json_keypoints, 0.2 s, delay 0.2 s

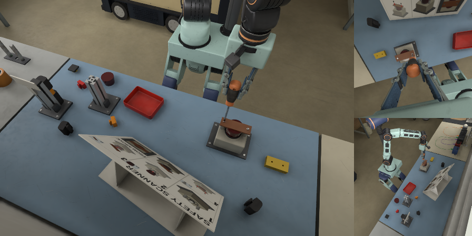R 397 241 1097, 0 0 -100, -3 -100 0, 32. Base. Camera 828 237 1573, -49 -20 -84, -37 93 0
{"arm": {"points": [395.9, 241.3, 1217.4, 397.2, 267.1, 1097.4, 395.9, 215.6, 1097.4]}, "base": [0.0, 0.0, 0.000]}

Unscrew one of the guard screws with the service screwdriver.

{"arm": {"points": [393.7, 242.3, 1223.8, 400.9, 249.7, 1103.8, 387.9, 234.5, 1103.8]}, "base": [-0.1, 0.0, 0.000]}
